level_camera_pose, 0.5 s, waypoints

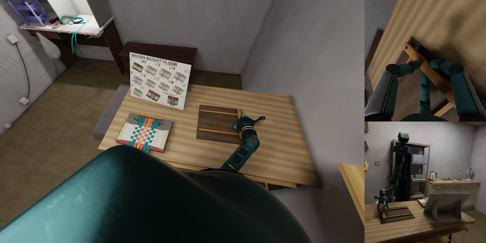R 374 724 447, 20 73 65, -2 67 -75, 26, tips 0 -20 153, 18 11 153, -19 11 153. Base. Head 44 58. Camera 766, 0 85 53, 100 0 0
R594681362520573565498567425026t500500500i500500500m500500500 B500500500 E500500

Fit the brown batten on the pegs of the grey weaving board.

R594681362520573565498567425001t500513495i485491493m514492493
